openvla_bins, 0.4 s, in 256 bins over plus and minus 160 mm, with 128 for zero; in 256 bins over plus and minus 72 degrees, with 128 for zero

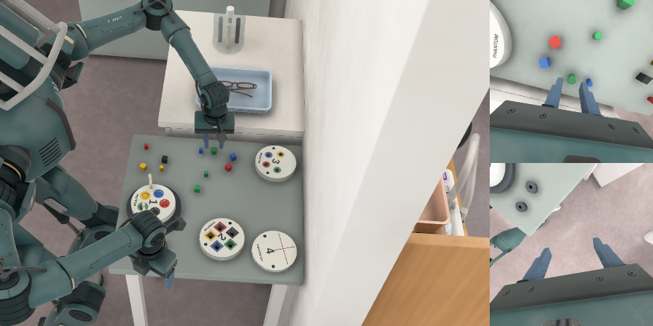R -214 259 1509, -6 59 81, 85 46 -27, 80. L -90 -57 1888, -5 59 80, -100 -1 -6, 32. Base. Camera 2347, 7 -59 -80

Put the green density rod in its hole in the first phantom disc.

128 128 128 128 128 128 186 128 134 135 128 128 128 74 128 128 128
